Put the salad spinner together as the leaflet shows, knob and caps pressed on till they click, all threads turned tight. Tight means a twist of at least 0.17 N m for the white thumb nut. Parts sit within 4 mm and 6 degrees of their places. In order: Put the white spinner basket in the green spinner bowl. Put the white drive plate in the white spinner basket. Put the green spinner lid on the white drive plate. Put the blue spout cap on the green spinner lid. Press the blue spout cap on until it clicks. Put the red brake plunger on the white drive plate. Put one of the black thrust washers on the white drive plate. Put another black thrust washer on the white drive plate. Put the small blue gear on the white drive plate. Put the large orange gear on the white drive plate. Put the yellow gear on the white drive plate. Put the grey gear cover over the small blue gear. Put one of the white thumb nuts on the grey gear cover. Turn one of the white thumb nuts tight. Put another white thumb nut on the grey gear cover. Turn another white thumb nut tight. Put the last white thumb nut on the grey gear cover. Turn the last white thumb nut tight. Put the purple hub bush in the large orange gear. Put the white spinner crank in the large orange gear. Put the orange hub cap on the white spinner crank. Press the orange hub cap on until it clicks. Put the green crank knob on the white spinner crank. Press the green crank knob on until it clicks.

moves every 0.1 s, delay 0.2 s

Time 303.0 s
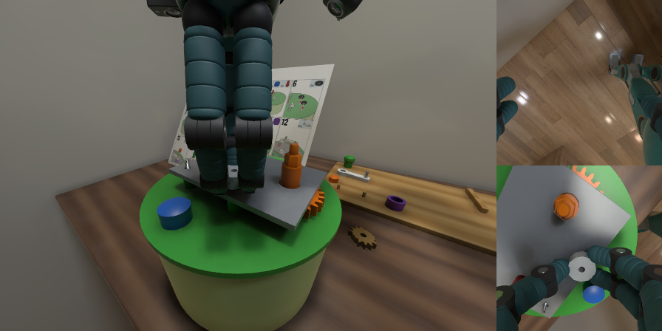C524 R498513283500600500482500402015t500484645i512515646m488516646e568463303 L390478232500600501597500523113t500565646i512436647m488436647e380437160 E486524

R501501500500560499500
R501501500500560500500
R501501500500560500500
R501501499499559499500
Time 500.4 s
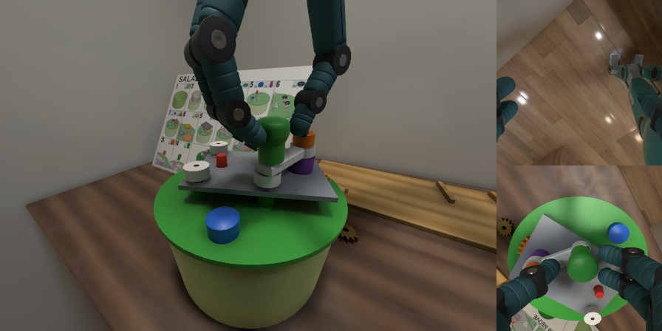C524 R505504283500600500411500454033t500474645i512525646m488525646e575454305 L390478224500600500595500530113t500565646i512436647m488436647e385438151 E482524

R490489495
R487495492
R487499493499500500500
R490502495
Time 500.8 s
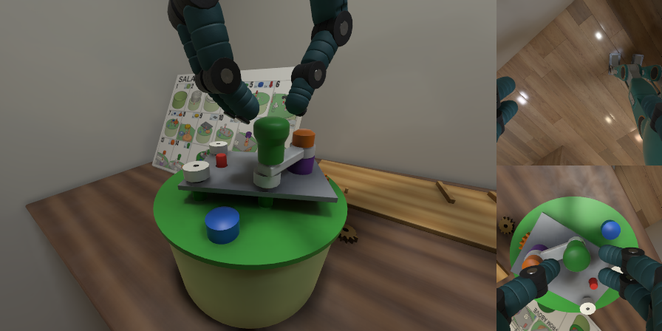C524 R503498282500600501411500454034t500474645i512525646m488525646e571451305 L390478224500600500595500530113t500565646i512436647m488436647e384438151 E482524

R495505497
R499506499
R500508500
R500511500
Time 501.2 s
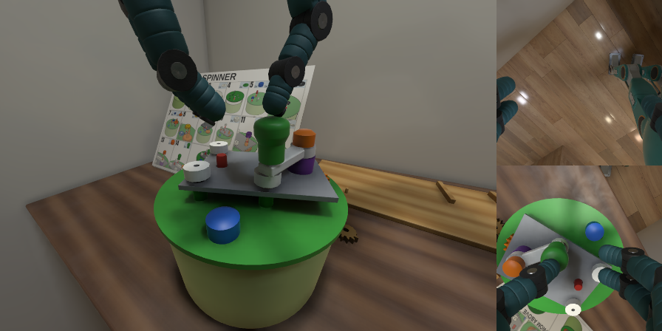C524 R499499280500600500411500454033t500474645i512525646m488525646e568452306 L390478224500600501595500530113t500565646i512436647m488436647e384438151 E482524

R500513500
R500514500t500498502
hold
R499507500t500497503
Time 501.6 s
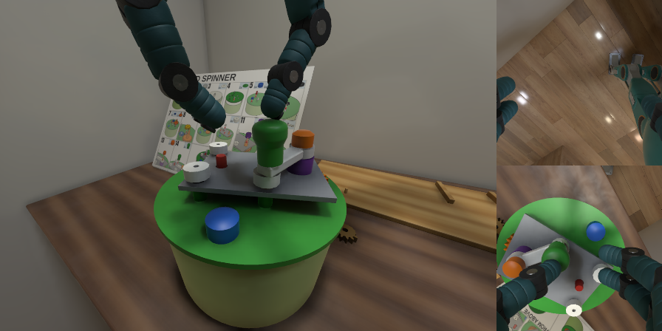C524 R499500280501600501411502454032t500476643i512525646m488525646e567452306 L390478224500600500595500530113t500565646i512436647m488436647e384438152 E482524

R499496500t500496504
R500491500
R501493500
R501497499t500501499
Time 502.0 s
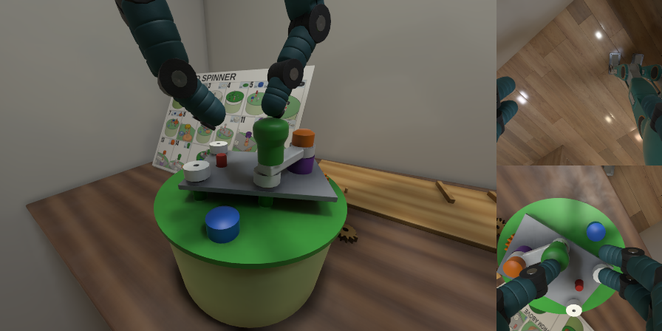C524 R499498280501600500411501454036t500472647i512525646m488525646e567451306 L390478224500600500595500530113t500565646i512436647m488436647e385437151 E482524

hold
hold
R506492495t500501499
R514483488
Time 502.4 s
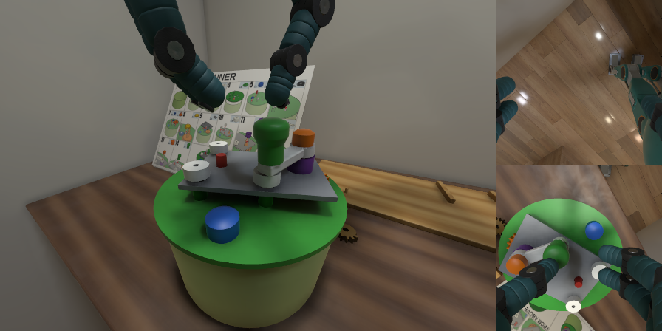C524 R499497280500600500411500454035t500473646i512525646m488525646e568451306 L390478224500600501595500530113t500565646i512436647m488436647e385438151 E482524

R521476481
R526472477
R529471475e519476490
R528475475e519478489
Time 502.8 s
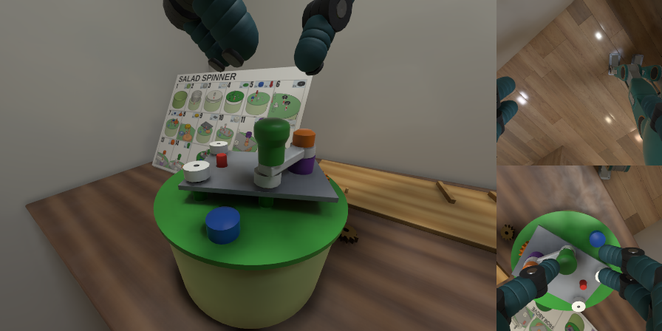C524 R508487272499600500411499454034t500474645i512525646m488525646e574444303 L390478224500600501595500530113t500565646i512436647m488436647e385438151 E482524

R522489481e514488492
R514502488
R507506494
hold
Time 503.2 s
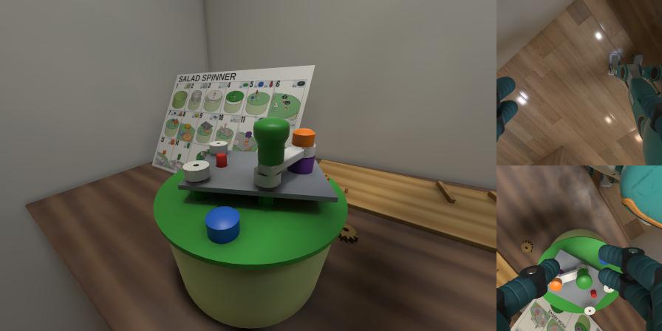C524 R517482264499600500411499454034t500474645i512525646m488525646e580438300 L390478224500600500595500530113t500565646i512436647m488436647e384437151 E482524

hold
hold
hold
hold
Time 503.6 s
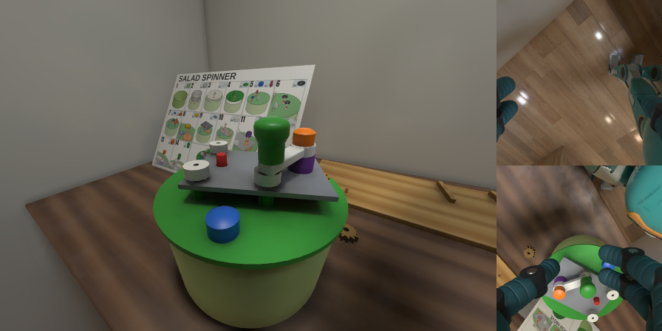C524 R518482263500600500411499454034t500474645i512525646m488525646e581438300 L390478224500600501595500530113t500565646i512436647m488436647e385437151 E482524

hold
hold
hold
hold
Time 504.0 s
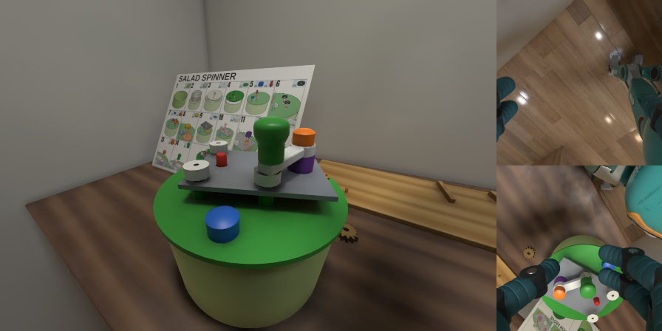C524 R518482263500600500411499454034t500474645i512525646m488525646e581438300 L390478224500600501595500530113t500565646i512436647m488436647e385437151 E482524

hold
